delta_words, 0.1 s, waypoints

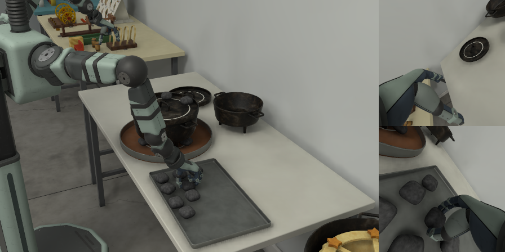R -4 908 1304, 0 100 0, 90 1 44, 45, tips 13 11 105, 20 69 106, 5 69 106, -8 34 55. L -382 624 2079, 0 100 1, -77 1 -64, 81, tips 12 10 103, 20 -88 105, 5 -90 106, -9 -34 55. Base. Camera 1675, 0 46 89, 100 0 0

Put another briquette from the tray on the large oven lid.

R right 1 down 5 away 1 cw 1 close 19t501516498i499493499m500492498r500500497 L left 1 away 1 cw 1t500500500i500499500m500500500r500500500 B500500500
